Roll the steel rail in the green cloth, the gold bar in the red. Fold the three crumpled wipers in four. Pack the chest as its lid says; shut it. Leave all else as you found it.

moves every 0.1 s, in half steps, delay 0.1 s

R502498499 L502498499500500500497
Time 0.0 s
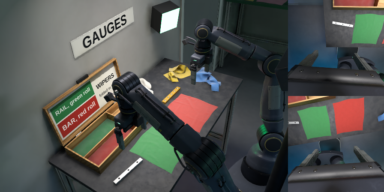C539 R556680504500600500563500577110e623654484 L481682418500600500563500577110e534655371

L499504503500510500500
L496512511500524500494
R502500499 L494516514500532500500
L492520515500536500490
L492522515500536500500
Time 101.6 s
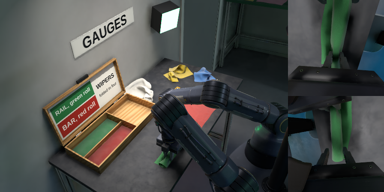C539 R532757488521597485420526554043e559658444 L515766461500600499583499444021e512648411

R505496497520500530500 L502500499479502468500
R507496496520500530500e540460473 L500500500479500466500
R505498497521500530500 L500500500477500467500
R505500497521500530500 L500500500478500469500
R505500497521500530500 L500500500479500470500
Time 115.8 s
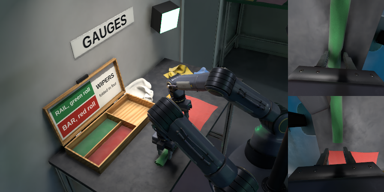C539 R537747504515598490419518556044e564650452 L511764464500600500583500444045e510649411

L501448497
L496448493500496500500
L491452487500492500500
L487456484500488500500
L485464483500488500500
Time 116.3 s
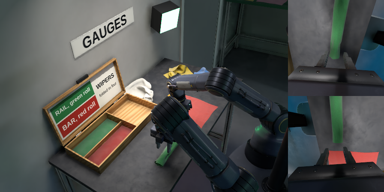C539 R537747504515598490419518556044e564650452 L509751462499600500585500447045e513642403

L492478488
L498492496500498500500
hold
hold
hold
B501494501
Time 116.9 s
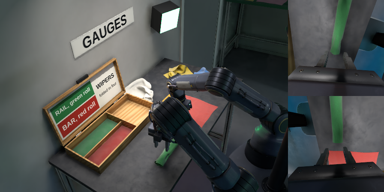C539 R537747504515598490419518556044e564650452 L507747461500600500587500451045e514640399

B502484502
B503472504
B505461506
B507452508
B507445508
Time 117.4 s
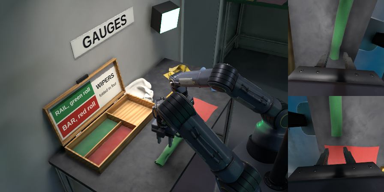C539 R540747511515598490418518555044e569650461 L511747467500600500588500452045e520640408

B508438509
B508437509
B509435510
B509435510
B508437509
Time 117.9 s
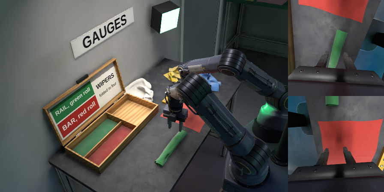C539 R554747536515598490417518552044e584650487 L526747491500600500589500455045e537640432

B507444508
B506452507
B505460506
B504470505
B503481503
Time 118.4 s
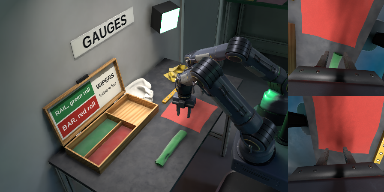C539 R566747560515598491415518550044e597650511 L539747514500600500590500457045e551640455

hold
hold
hold
hold
hold
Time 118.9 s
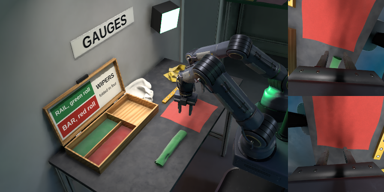C539 R568747565515598491415518549044e599650515 L542747519500600500591500458045e554640458

hold
R497500499499498503500
R484506499499496507500
R469510500501492515500
R454516503502490521500e494506505
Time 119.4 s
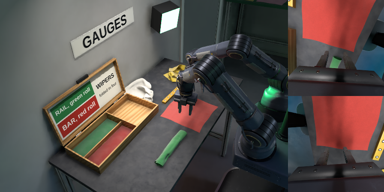C539 R566748565513599491414516548044e599650516 L542747519500600500591500458045e554640458

R439518504501488529500e491510509
R422520505504484534500e491510513
R411520509507482541500e491510518
R402516513510484547500e491510518 L502498499
R395508523515488548500e490512521
